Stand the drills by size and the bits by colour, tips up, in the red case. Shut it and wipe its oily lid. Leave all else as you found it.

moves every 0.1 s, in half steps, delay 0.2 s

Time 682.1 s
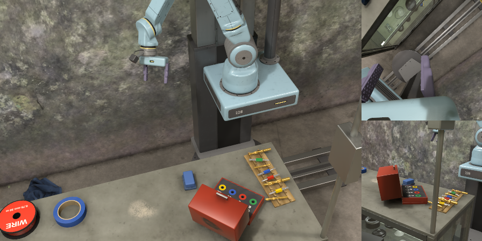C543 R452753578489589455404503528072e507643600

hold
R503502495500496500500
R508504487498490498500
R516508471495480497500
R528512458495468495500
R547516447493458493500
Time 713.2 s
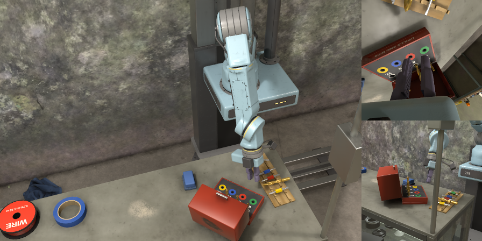C543 R550790482517595474571470437016e531669528

R535520517550526456500
R535522517550524454500
R535524517548524455500
R533524518545524459500
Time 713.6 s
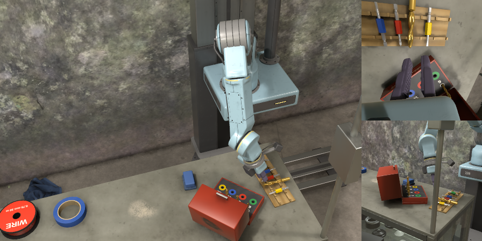C543 R558794485546589503548478415016e527679521

R530524514539520464500
R522522511529514474500
R513518508518510483500
R508510503509506491500
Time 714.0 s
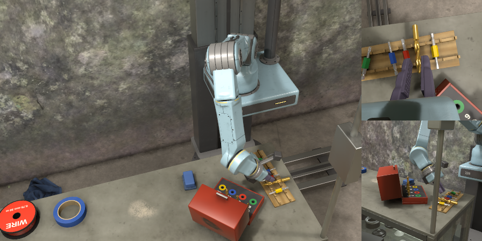C543 R565799489571568519529496404016e520693514

R502506502
hold
hold
hold
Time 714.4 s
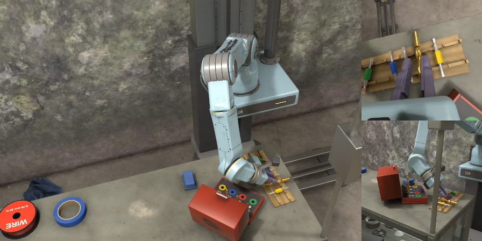C543 R567801489575563520526500403016e518695513

R506508499
R510516501
R512520502
R510520503
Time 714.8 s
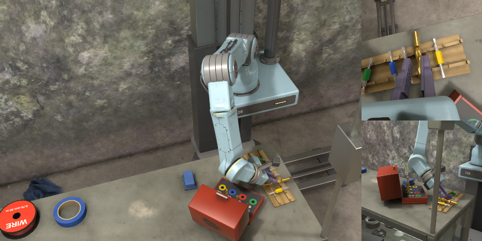C543 R568803489575563520526500403016e519697513

R510518503
R508516503
R505510505
R501504506500500500483
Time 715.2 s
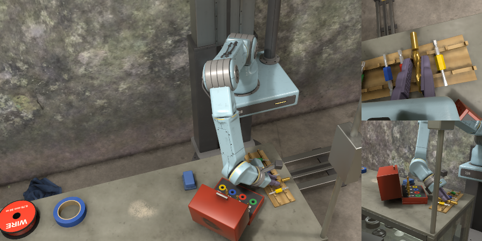C543 R570807490575563520526500403016e519700511

hold
hold
hold
hold
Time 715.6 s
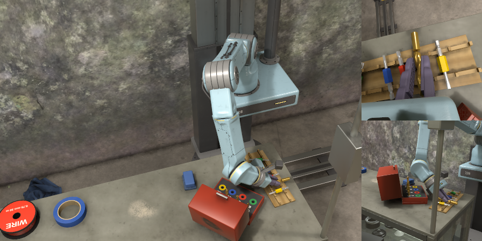C543 R570808491575563520526500403011e519700511

hold
R500498500
R500494500
R498486500
R492474499497498505500
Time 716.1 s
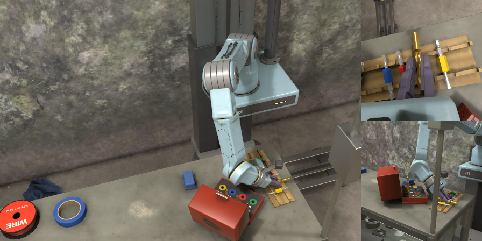C543 R570807491575563520526500403010e519700511

R486464498492494511500
R471462494485490522500
R457466494479486533500
R447470494471482540500
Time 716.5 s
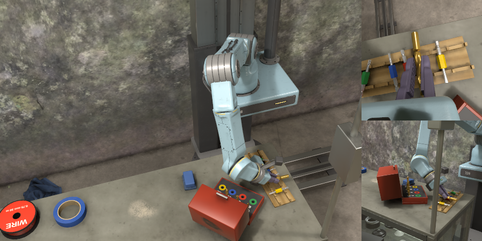C543 R568801491570569519529497404010e523690515

R440474490466478545500
R436480489465478550500
R436482489465478550500
R438484491467478549500
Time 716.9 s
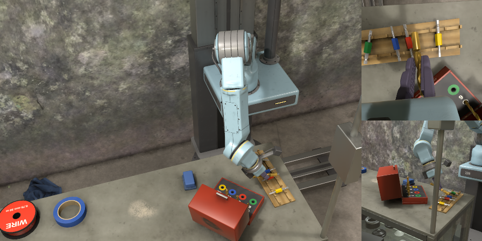C543 R555795489543590509545487411010e533675523

R436484491465478550500
R436484491465478550500
R434484491465478550500
R436486487465478550500
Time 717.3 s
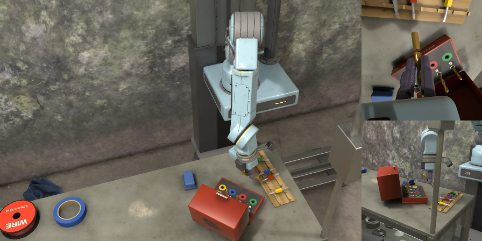C543 R541792487508599487564485425010e543667529

R433488485465480550500
R435494481468482545500
R440500476471484538500
R452506477480488529500
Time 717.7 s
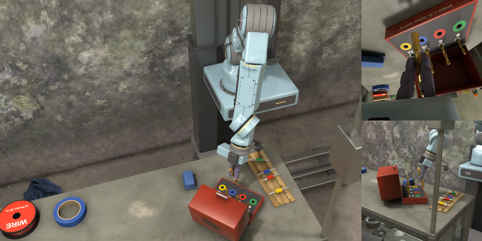C543 R527789484478589461579493439010e550667529

R469508480488492518500
R484508486
R491506493498500502500
hold
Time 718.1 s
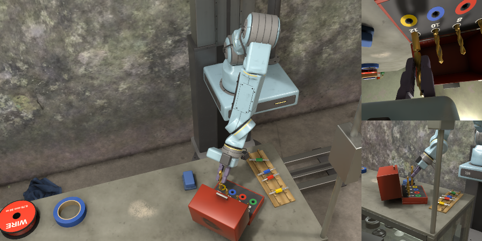C543 R518790479466578448584500446010e550672525

hold
R500500500
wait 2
R497502496
R495502493
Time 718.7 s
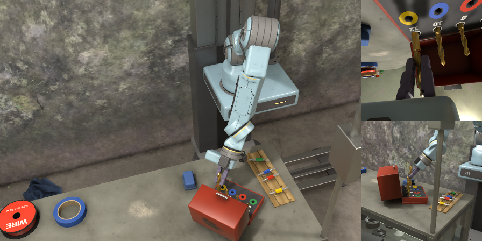C543 R517791478466578448584501446010e550673524

R493502491
R493502491500500498500
R493502491
R493502491
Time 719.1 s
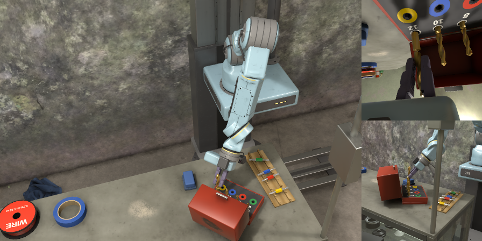C543 R516791476466578448584500446010e548674524

R495502493502502500500
R497504494
R500504498
R500508500
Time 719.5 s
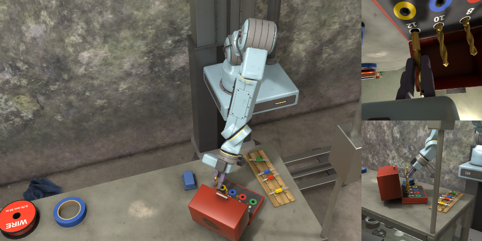C543 R515792475466579449584500445010e548674523

R500510500
R500510500
R500510500
R500510500
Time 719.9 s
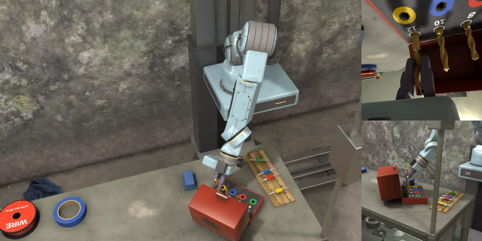C543 R515794475466579449584500445010e548676522

R500512500
R500512500
R500512500
R500510500
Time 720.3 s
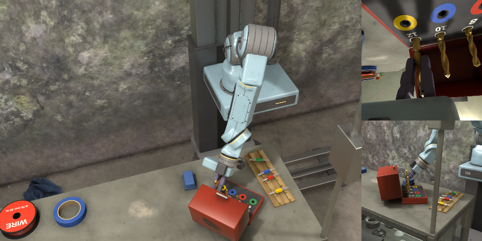C543 R515796475466579449584500445010e547678520

R500510500
hold
hold
R500502500500500500510
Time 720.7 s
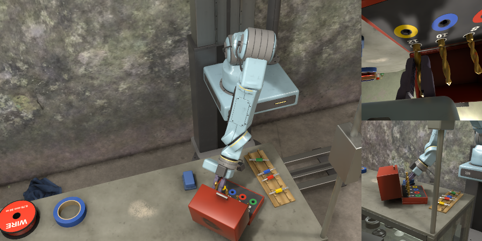C543 R515798475466579448584500445010e547680519

R500502500500500500505
hold
hold
hold
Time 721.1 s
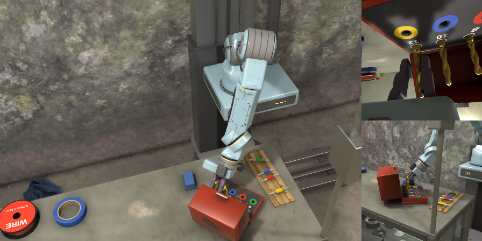C543 R515798475466579448584500445015e547680519

R503490504
R510478511500498500500
R524464527507492503500
R536454539515484508500
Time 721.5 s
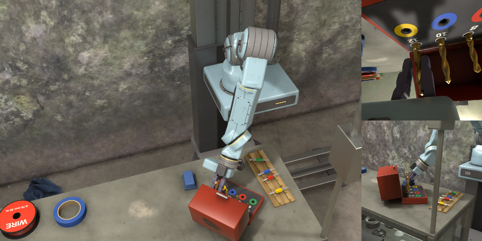C543 R516796476466579448584500446015e548678520

R550460551530470514500
R557478559546456522500
R561496562557442528500
R564508564563434531505
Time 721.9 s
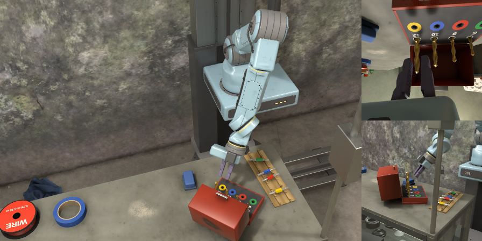C543 R526788487468585459593519467015e561668530

R559518562565432533500
R559522560568430535500
R557524559570430536500
R555524559570430536500
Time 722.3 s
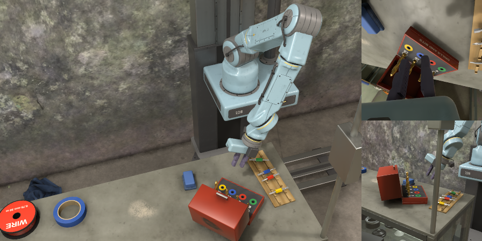C543 R539791501461591484585542531020e587674536

R555524559568430535500
R555524557568430535500
R550524551563436531500
R543524544555444529500
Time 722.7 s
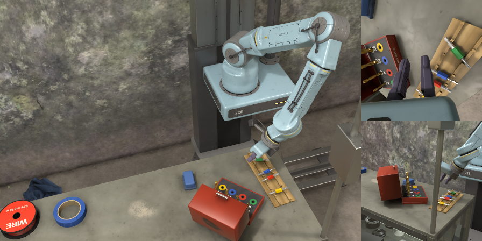C543 R551796514440580503541528587020e610686544

R531522532541458520500
R521518519526474512500
R509510509513488506500
R505504503
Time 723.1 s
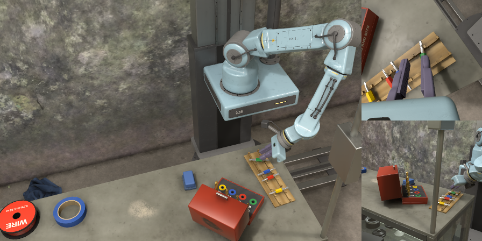C543 R558801521426568504507501600020e621696550

R500502500
hold
hold
R496508503
R491518505
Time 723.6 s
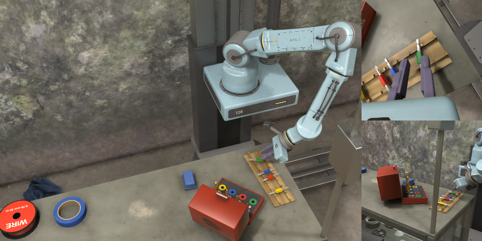C543 R558802521426567505506500600020e621697550

R488524504
R488524502
R490522501
R492518501
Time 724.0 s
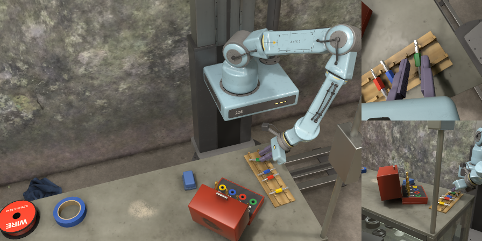C543 R556806522426567505506500600020e622701548

R495510497
R497504494498500498479
hold
R500500500500500500500
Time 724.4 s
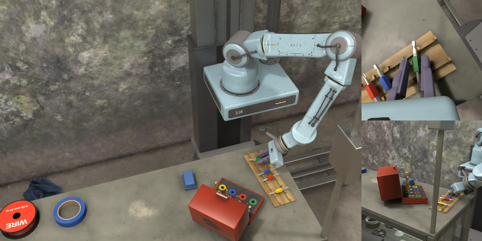C543 R555809522426567504506500600020e622703547

hold
hold
hold
R500500500
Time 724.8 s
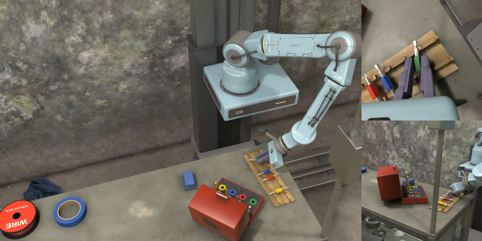C543 R555809522426567504506500600012e622703547

R500494500
R500486498500502500500
R499476494492508499500
R498468484483516496500
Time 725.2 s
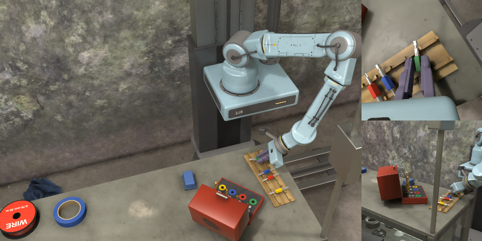C543 R555807521426567505506500600012e622702547

R496466470467532493500
R493470454452548489500
R491476441439560486500
R490482433431566484500
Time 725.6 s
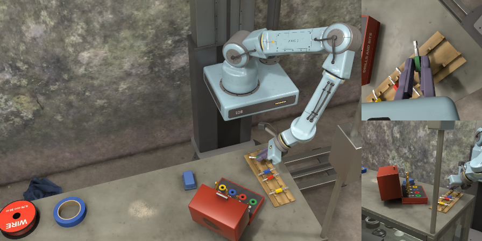C543 R554801515431572505530523593012e618695546

R490488431427568484500
R488488429427570484500
R488488429429568484500
R488488429427568484500
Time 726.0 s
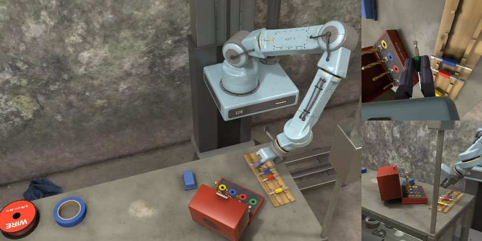C543 R552797500441581497572555543012e613693542

R488488429427568484500
R488488427427570482500
R486488429427570482500
R486490431429568484500
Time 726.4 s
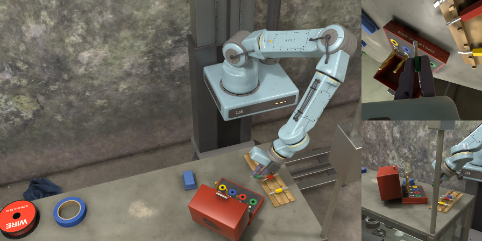C543 R549795484446582481582548469012e613696540

R489494439436562487500
R488500447444554488500e528568496
R493504463460536492500e520554497
R495506479477520495500e510536497
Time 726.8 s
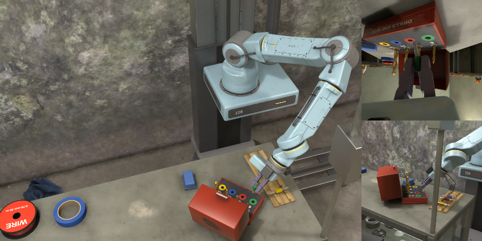C543 R546794470442575469558511419012e618709538

R499506490490510497500e506520499
R500504498496504499500e502506500
R500502500
hold
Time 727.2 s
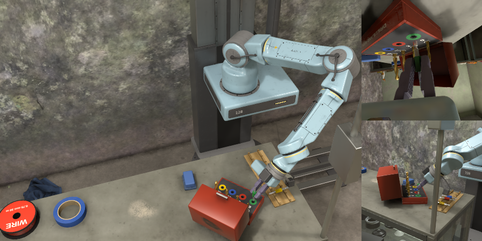C543 R546795467441573467549500413012e620714538

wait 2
R498502500
R496506503
R496510503502502498500
R498512502
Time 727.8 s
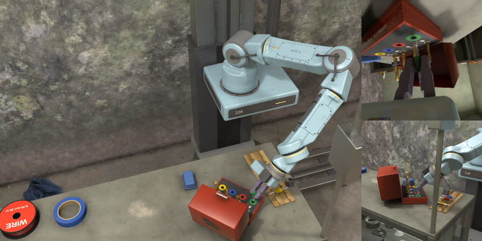C543 R545796467441573467549500413012e619714537

R500512500500500500500
R500510500
R500512500
R500512500
